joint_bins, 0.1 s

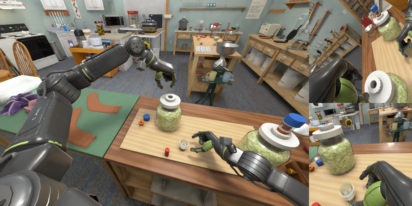R joints 54 47 -74 121 -145 42 -86, 442 -13 85, -5 71 -70, 100 8 1, 34, tips 15 13 125, 15 81 126, 6 44 74, -10 40 66, -21 39 59. L joints 94 50 -72 89 103 -66 -25, 554 174 285, 20 -6 -98, -45 88 -15, 20, tips 15 -22 124, 16 -70 125, 6 -44 73, -10 -40 65, -21 -39 58. Torso joints 437. Base. Camera 101 35 558, 71 32 -63, 41 -91 0

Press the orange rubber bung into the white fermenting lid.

129 128 127 127 131 127 127 102 128 128 128 128 128 128 128 128 128 128 128 128 128 128 128 127 135 127 139 117 136 146 81 128 128 128 128 128 128 128 128 128 128 128 128 127 128 128 128 128 128 128
